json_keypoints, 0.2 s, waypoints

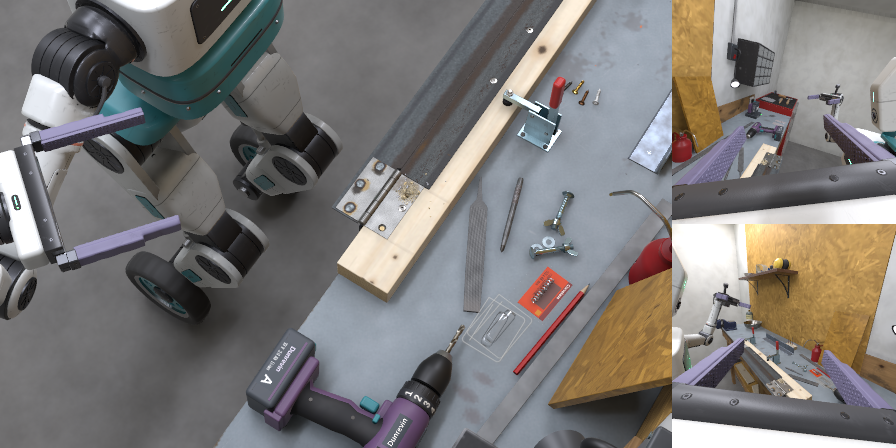R 293 -349 355, 58 81 -7, 80 -58 -13, 128. L 401 241 389, 18 -98 -7, -91 -19 37, 128. Camera 811 -697 1450, -25 34 -91, 83 56 -2
{"right": {"points": [223.6, -446.7, 363.0, 233.3, -306.1, 364.0, 352.3, -392.0, 345.2]}, "left": {"points": [380.0, 359.1, 397.5, 333.9, 227.2, 416.2, 468.7, 255.4, 362.0]}}

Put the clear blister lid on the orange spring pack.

{"right": {"points": [223.6, -446.7, 383.0, 233.3, -306.0, 384.0, 352.3, -392.0, 365.2]}, "left": {"points": [380.0, 359.1, 417.4, 333.8, 227.2, 436.1, 468.7, 255.4, 382.1]}}
